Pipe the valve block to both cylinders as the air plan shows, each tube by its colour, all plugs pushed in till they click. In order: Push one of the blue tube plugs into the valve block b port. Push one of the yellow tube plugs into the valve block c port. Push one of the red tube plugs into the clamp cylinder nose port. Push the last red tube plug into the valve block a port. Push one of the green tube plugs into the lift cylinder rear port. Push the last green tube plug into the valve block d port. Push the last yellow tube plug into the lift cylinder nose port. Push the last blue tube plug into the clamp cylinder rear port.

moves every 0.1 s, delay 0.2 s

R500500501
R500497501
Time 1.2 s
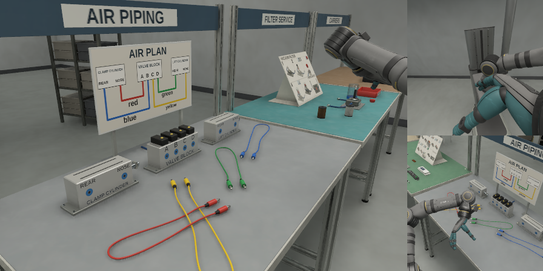C520 R629544457551566555565512425081t513490603i518589604m503590605e618534383

R500490501e500491500
R500480501e500481500
R500471501e500472500
R500466501e500468501
R500466501e500468501
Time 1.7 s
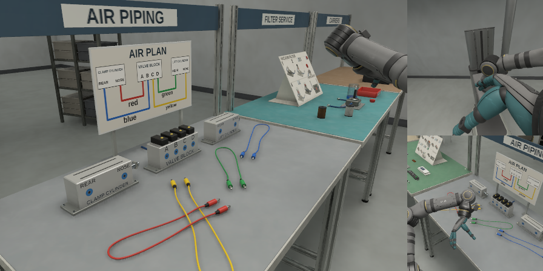C520 R629541457551566555565512425081t513490603i518589604m503590605e618533384

R500471501e500470499
R500480501e500478499
hold
hold
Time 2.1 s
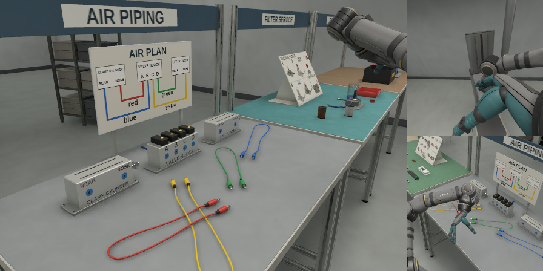C520 R629532457551566555565512425081t513490603i518589604m503590605e618523384

hold
hold
hold
B504502497
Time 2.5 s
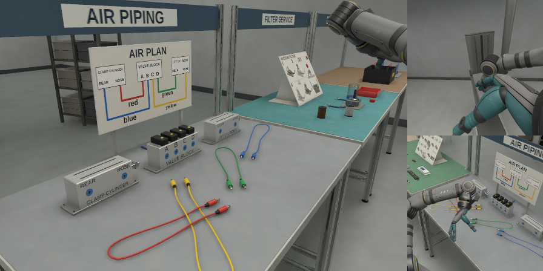C520 R629529457551566555565512425081t513490603i518589604m503590605e618520384

B513505491
B525510483
R497501501 B536514475
B546518469
B554521463
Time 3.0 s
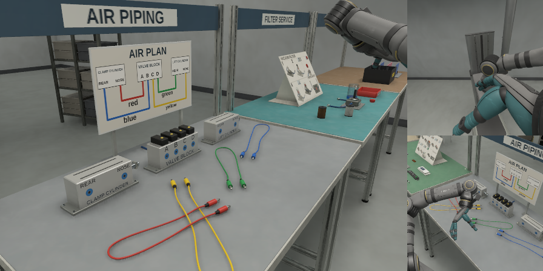C520 R626529458552566553563512423081t513490603i518589604m503590605e613520385

B560523459
B564524455
B567524454
B567524454
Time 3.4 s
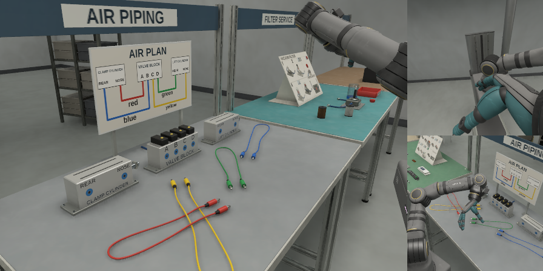C520 R609529463558566548555512417081t513490603i518589604m503590605e589520391

B564524456
B558522459
B552520464
B543517470
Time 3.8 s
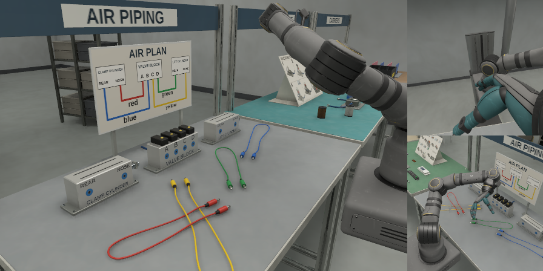C520 R589529473563566540544512411081t513490603i518589604m503590605e561520404

B533513477
B522509485
hold
hold
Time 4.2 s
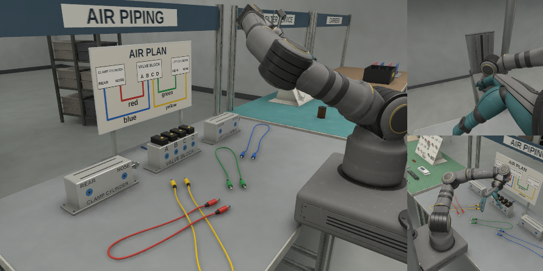C520 R576529480567566534536512407081t513490603i518589604m503590605e542520414

hold
hold
R499500501
hold
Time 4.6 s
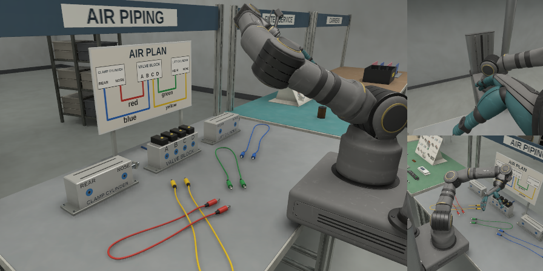C520 R575529481567566534535512407081t513490603i518589604m503590605e539520415

hold
hold
Ri499500500m500496500
Ri498500500m500476497
Ri496500500m501455480
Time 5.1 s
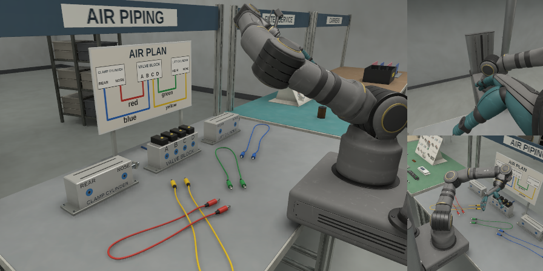C520 R575529481567566534535512407081t513490603i518589604m503589605e539520415

Ri496500500m501456466
Rm501474463
Rm501491480
hold
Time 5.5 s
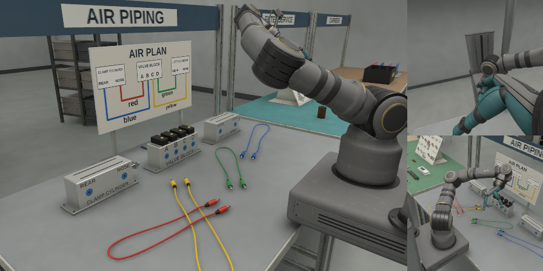C520 R575529481567566534535512407063t513490603i514589604m504541579e539520415

Rm500499495
Rt500502501i500498501
R500500501t500507501i500493499
R500501501t500510498i500488494m500500499
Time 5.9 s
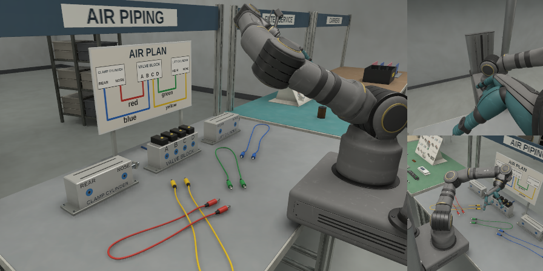C520 R575529481567566534535512407060t513490603i513588604m505537564e539520415

Rt500512494i500488489
Ri500489488
Ri500490492
Rt497498492i501490497
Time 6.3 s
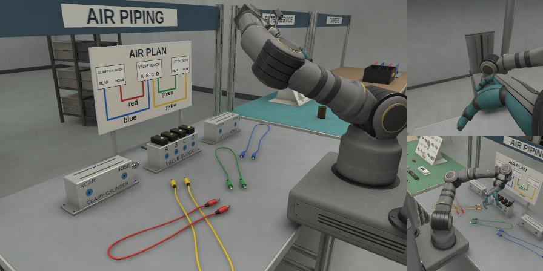C520 R575529481567566534535512407038t514504602i513572597m505537562e539520415

Ri501491499
Rt499499488i501492500
Rt499506492
Rt500510495i500495500
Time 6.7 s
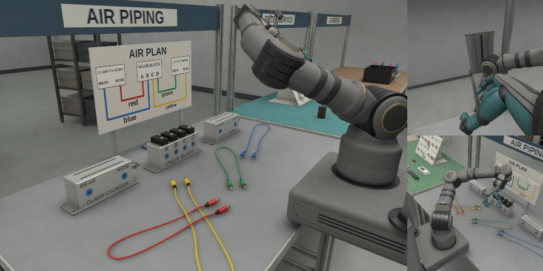C520 R574530481567566534535512407029t514507597i514560592m505537562e539520415

Rt500511498i500497500
R501500502t501510499
Rt500504500i500498499
Rt501505498i502491496m500500498
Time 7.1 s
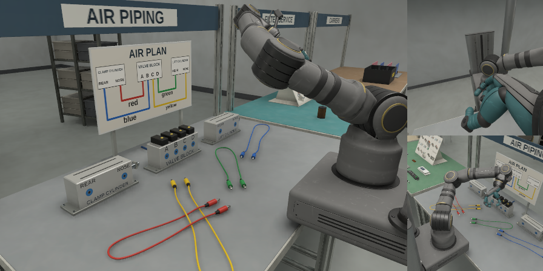C520 R574530481567566534535512407016t513517591i514555592m505537562e539520415

Rt501500500i500499500m500500501
R500499501t501503500i500502501m500500501
hold
hold
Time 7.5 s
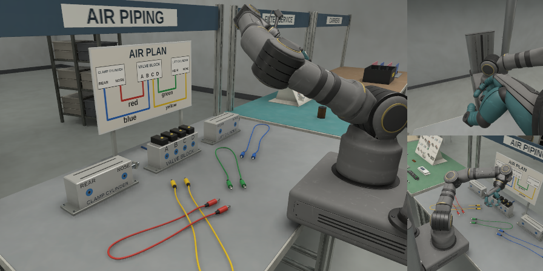C520 R575530481567566534535512407009t514522590i515551590m505537562e539520416

hold
R500499501499498502500
R499499502497494504500
R499497504495489508500
R498496506492484512500e508486491
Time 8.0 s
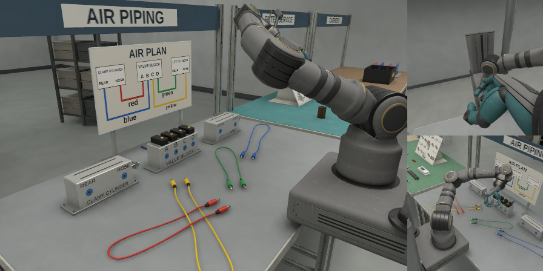C520 R574529481566567534536512407009t515524591i515554591m505537562e539520416

R497494508490477516500e510482490
R495493509488471519500e514478488
R493492511486464522500e518473486
R491491512484457524500e524469485
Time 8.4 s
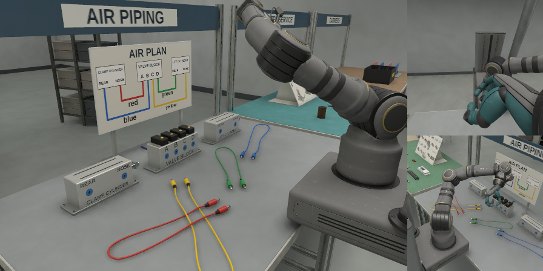C520 R573529483551577538549510414009t515524590i515554591m505537562e541516414

R489490513483451526500e529465485
R487490514483445527500e534462486
R486489515484440527500e540461488
R485489516486434527500e545460491
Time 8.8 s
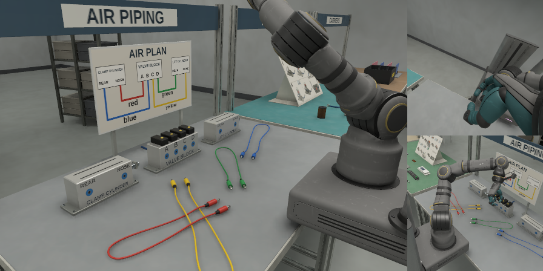C520 R569527486513591539579514440009t515524590i515554591m505537562e547508409

R485490516488430526500e550461495
R485492517491427526500e554463501
R486495518495425525500e556465508
R487499520499424524500e558469515
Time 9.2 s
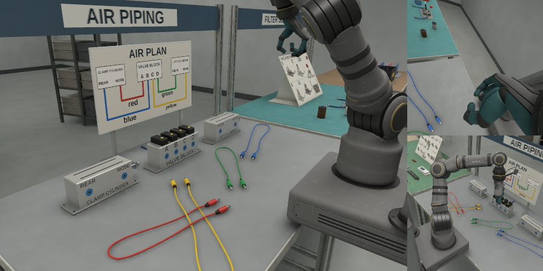C520 R563523490467593517594534497009t515524590i515554591m505537562e560496406

R488504522503425523500
R488511523507426522500
R488519525511429521500
R488528526514432521500
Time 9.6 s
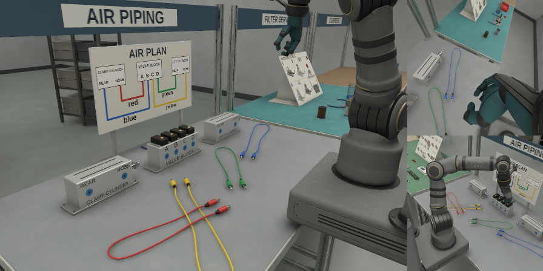C520 R559523494446582479560554559009t515524590i515554591m505537562e577486409

R486537527517436520500
R485546526519441518500
R482554524521445516500e533506553
R481561521522450515500e526510554
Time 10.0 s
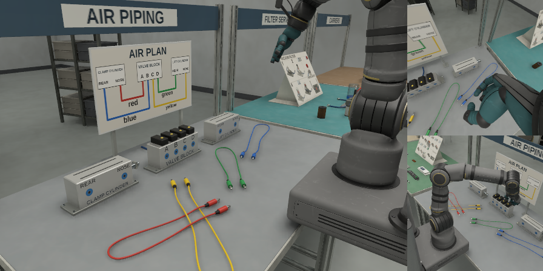C520 R555530501454576453495550586009t515524590i515554591m505537562e593482421

R479567518522454513500e519515554
R478572514521459511500e513518553
R478574509520463509500e507521550
R479574504519466507500e503522546
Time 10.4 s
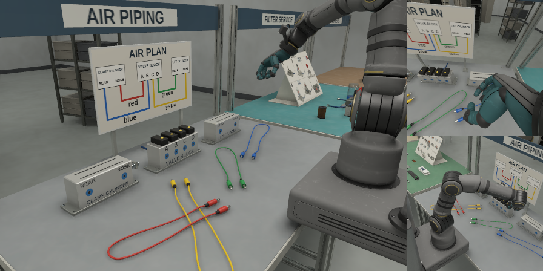C520 R550548507469580449444527578009t515524590i515554591m505537562e602484437

R480572499518469505500e499523542
R482568496517473503500e496523537
R485562494515476502500e495521532
R487555492513479501500e494520527
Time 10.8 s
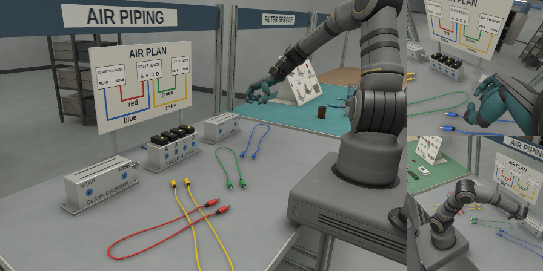C520 R544570509479587456418509557009t515524590i515554591m505537562e604490452

R490547492510483501500e494517522
R492538492508486501500e494514517
R494529493506490500500
R496519495504493500500
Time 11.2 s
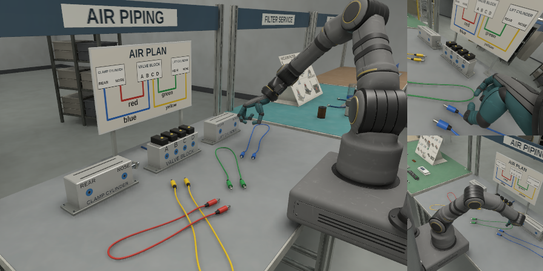C520 R541587507487592464408502539009t515524590i515554591m505537562e603497461

hold
hold
R500502499501499500500
R500500500
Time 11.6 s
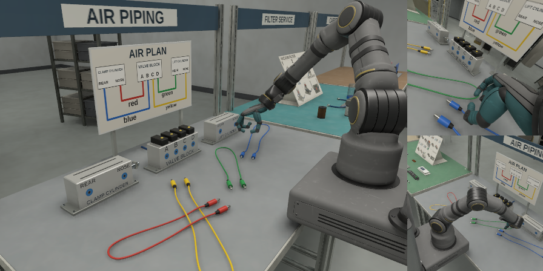C520 R540593506489594467405500532009t515524590i515554591m505537562e601499464

R500500500
hold
R499501500
R497510499
R495522497499499500500
R492535496
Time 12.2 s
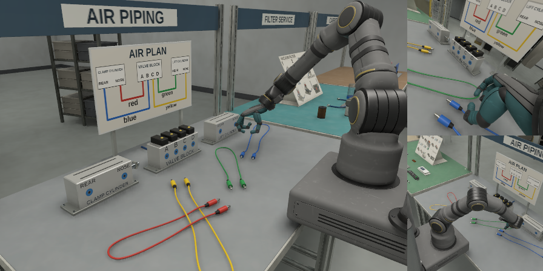C520 R540593505489594468405500531009t515524590i515554591m505537562e601499464

R491543496499498500500
R491543496
R494537497
R497528498
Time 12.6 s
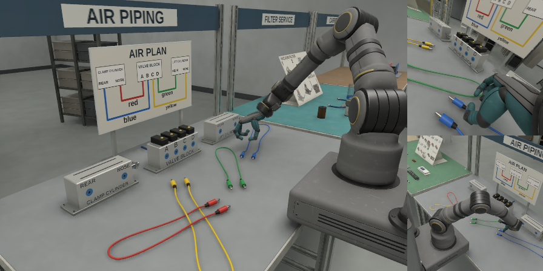C520 R538601505490594467405500530009t515524590i515554591m505537562e601504469

R498519499
R499511500
hold
hold
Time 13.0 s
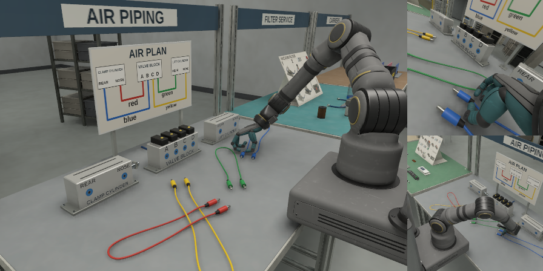C520 R536611504490594466404500529009t515524590i515554591m505537562e601511474

R500501500
hold
hold
hold
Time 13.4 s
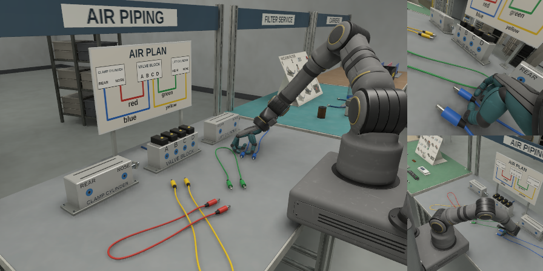C520 R536612504490594466404500529009t515524590i515554591m505537562e601512474

hold
hold
hold
R499501499t500504500i500495500
hold
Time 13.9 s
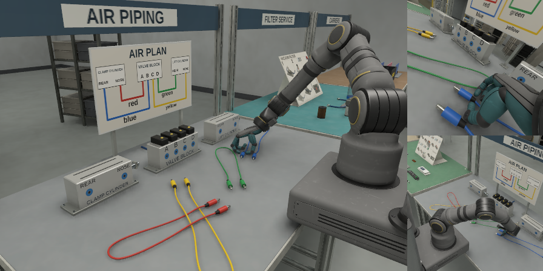C520 R536612504490594467404500529008t515524590i515554591m505537562e601512474

Ri500495500
Rt500502500i501495500
Rt500502500i501495500
R500500500i501495500
